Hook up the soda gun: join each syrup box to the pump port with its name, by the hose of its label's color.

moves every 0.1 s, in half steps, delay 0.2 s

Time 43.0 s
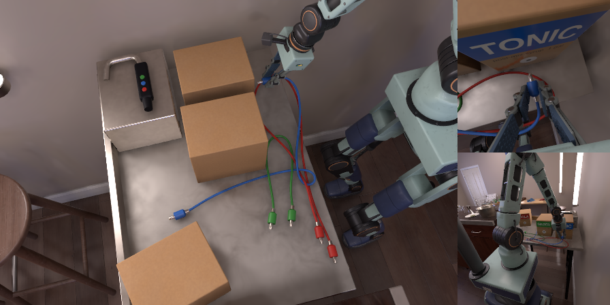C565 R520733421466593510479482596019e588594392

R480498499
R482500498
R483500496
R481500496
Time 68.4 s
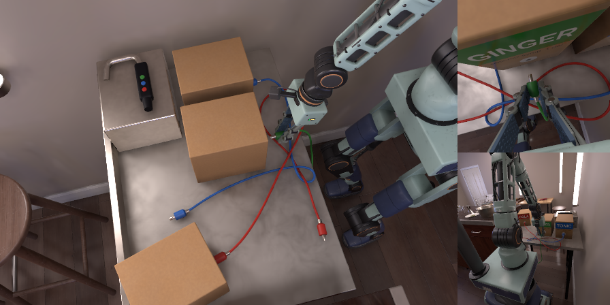C565 R527733376474597499481496598020e594592377

hold
hold
hold
hold
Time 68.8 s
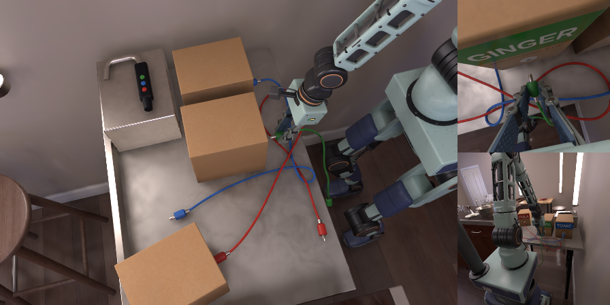C565 R527733376474597499481496598020e594592377

hold
hold
hold
hold
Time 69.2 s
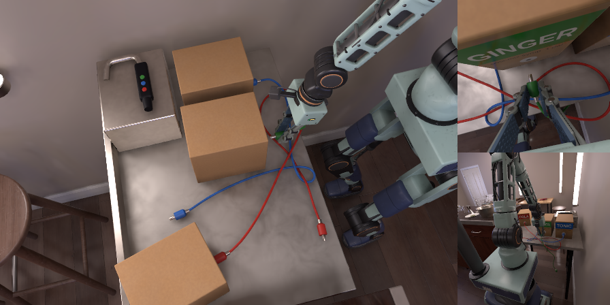C565 R527733376474597499481496598020e594592377

hold
hold
hold
hold
